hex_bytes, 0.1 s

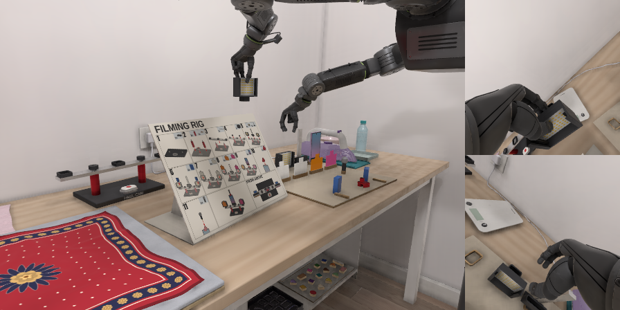R 233 173 1256, 1 100 -1, -65 1 76, 34, tips 13 16 104, 20 62 105, 5 63 105, -8 33 55, -18 33 50. L 41 -20 1097, 0 100 0, 64 0 -76, 12, tips 13 -26 104, 20 -50 106, 6 -51 105, -8 -35 47, -18 -35 43. Base. Camera 356, 0 22 98, 100 -1 0

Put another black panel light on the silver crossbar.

82C81587380080080094D8008008008008008008008008008008008008008008007FA7FD802800800800FFF800800800800800800800800800800800800800800800800800800
